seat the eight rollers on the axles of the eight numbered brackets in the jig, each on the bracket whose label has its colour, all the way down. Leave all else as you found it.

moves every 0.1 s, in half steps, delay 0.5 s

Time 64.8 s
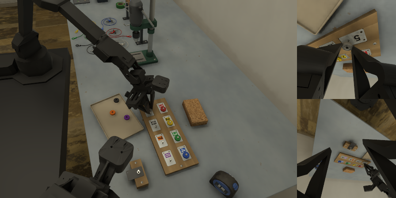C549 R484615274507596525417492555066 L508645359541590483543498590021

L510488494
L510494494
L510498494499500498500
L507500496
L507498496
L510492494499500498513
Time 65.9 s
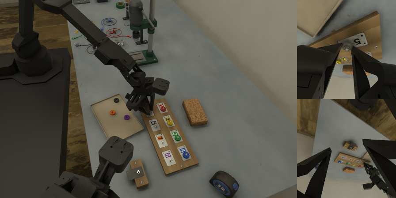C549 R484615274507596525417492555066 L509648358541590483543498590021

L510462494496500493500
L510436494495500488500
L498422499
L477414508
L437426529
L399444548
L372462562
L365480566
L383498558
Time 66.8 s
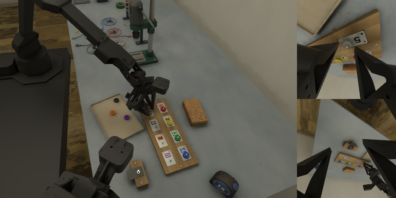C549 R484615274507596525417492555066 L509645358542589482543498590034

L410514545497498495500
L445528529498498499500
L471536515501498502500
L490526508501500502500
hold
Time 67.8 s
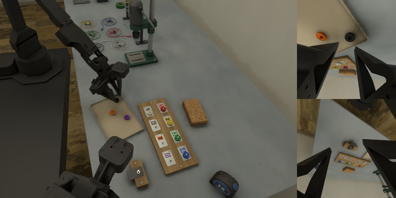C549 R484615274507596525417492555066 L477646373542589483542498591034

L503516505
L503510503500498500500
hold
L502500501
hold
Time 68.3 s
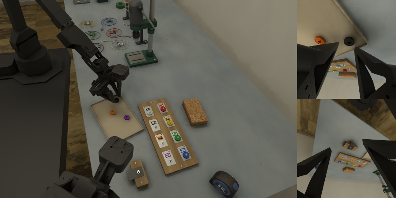C549 R484615274507596525417492555066 L476648374540590483543498590034

hold
L502500501500500500472
hold
hold
hold
hold
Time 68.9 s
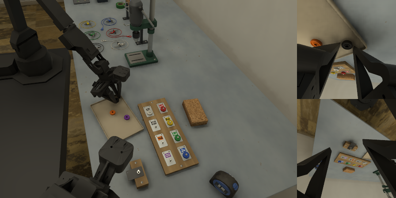C549 R484615274507596525417492555066 L476650374540590484541498591028

hold
L509474498497500495500
L514448495496500491500
L522430487495502488500
L536420474
L560436454498504493500
L579452434501506498500
L597470416503508503500
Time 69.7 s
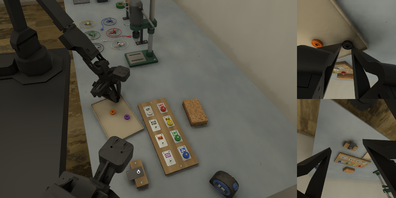C549 R484615274507596525417492555066 L476650374540590483541498591021

L607482406503508505500
L613484401501510502500
L615484402
L612486405497508495500
L604486411496508493500
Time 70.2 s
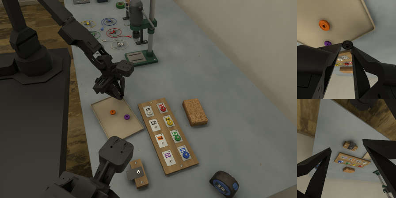C549 R484615274507596525417492555066 L482641370541589482543498590021

L586490425
L565492443
L541496461
L525496476
L514492485
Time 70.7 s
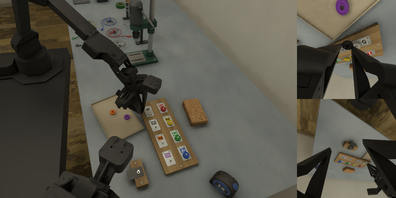C549 R484615274507596525417492555066 L503640352537591482548498588021

hold
hold
hold
L513480491
L514480493495500495500
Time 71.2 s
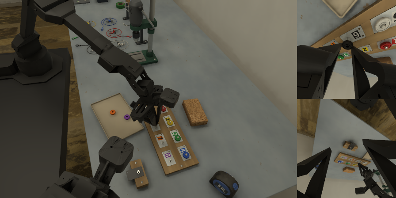C549 R484615274507596525417492555066 L514643343538591480550498587021

L512490493497500495500
L509500496499500498500
L509502496
hold
L512490495497500495500
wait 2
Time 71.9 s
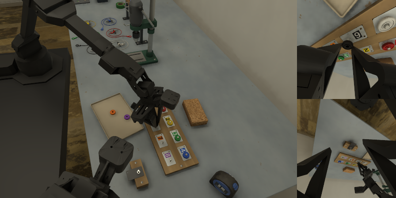C549 R484615274507596525417492555066 L514644342538591480550498587021

hold
hold
L509496496
L509500496
L507504498499500498500
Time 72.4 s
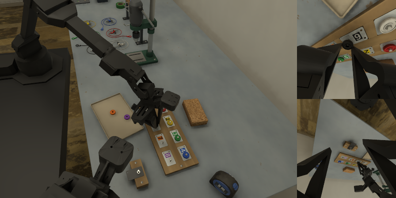C549 R484615274507596525417492555066 L514645342538590480550498587021

L507508498
hold
L505500495498500499513
hold
L505490495499500498500
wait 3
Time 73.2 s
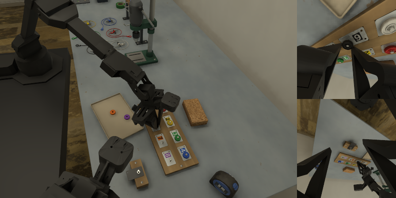C549 R484615274507596525417492555066 L515647342538590480550498587021

L510458494496500493500
L510434492494500490500
L499420496
L481410503
L444416518496502493500
L407432531497504495500
L379446543497506495500
L363460549496506493500
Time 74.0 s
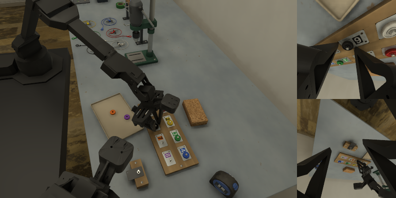C549 R484615274507596525417492555066 L514648342537591480550498587034

L359474550494508490500
L366488547493508488500
L391500538
L420512529
L452526516497502497500
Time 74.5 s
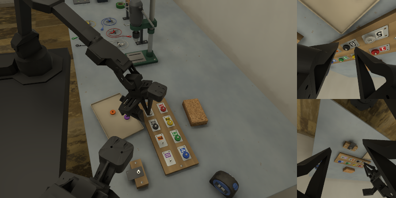C549 R484615274507596525417492555066 L502640348537591480551498586034

L475536508500502500500
L489526501
hold
hold
hold
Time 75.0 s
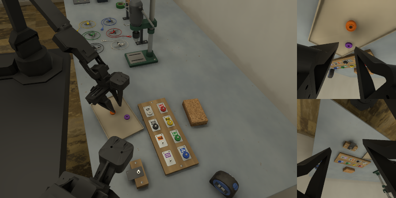C549 R484615274507596525417492555066 L477642357539589477554498584034

L502504499500500500500
L504510501500500500494
L506512502
L508510500
L506506500498498499500
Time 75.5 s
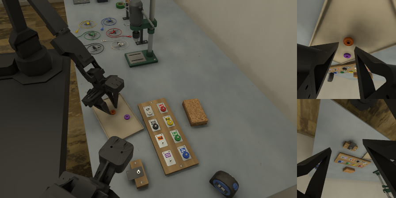C549 R484615274507596525417492555066 L473647359538590477555498584034

hold
hold
hold
L504498499498500499472
hold
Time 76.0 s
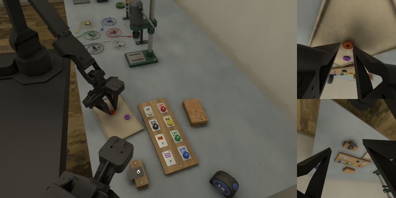C549 R484615274507596525417492555066 L473649359537590478555498583028

hold
hold
L504498499501498498500
hold
hold
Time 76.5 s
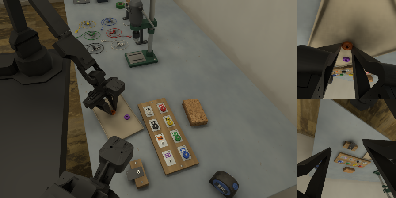C549 R484615274507596525417492555066 L473650359537590477555499584021

hold
L509472496497502495500
L514448493494500490500
L522430487
L535420478
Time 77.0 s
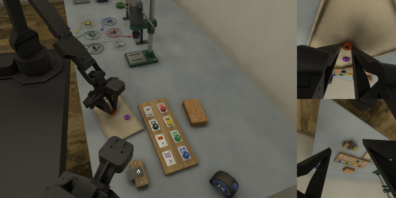C549 R484615274507596525417492555066 L473650359537590478554498584021

L556434461499500496500
L576450446501502502500
L595466430505502505500
L603482424506502508500
L611484417505502505500
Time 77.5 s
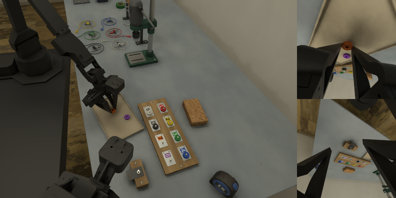C549 R484615274507596525417492555066 L474646359538590477554498584021

L613484416
L613482416
L613480416497502495500
L608482419494504492500
L600484425492504490500
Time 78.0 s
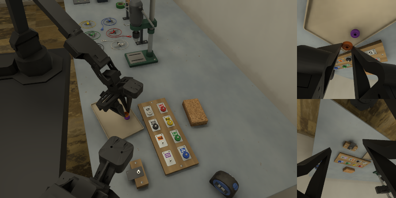C549 R484615274507596525417492555066 L489640349534592480554498584021

L583490437492502490500
L563492450492502490500
L540494465
L523494477
hold
